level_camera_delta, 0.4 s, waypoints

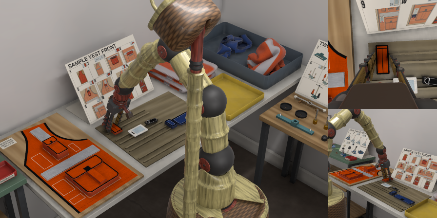R -223 1409 1858, -25 93 28, 74 0 67, 44. Base. Camera 1450, 0 58 81, 100 -1 0

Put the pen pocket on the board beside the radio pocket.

R481454484501499502490 B500500500
